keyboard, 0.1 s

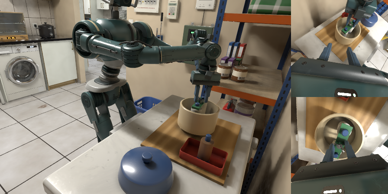R 260 313 701, 0 100 0, -100 0 0, 33. L 311 223 894, 1 70 -72, -100 0 -1, 48. Base. Camera 1325, 2 41 91, 100 -6 0

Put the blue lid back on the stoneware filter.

R> r1
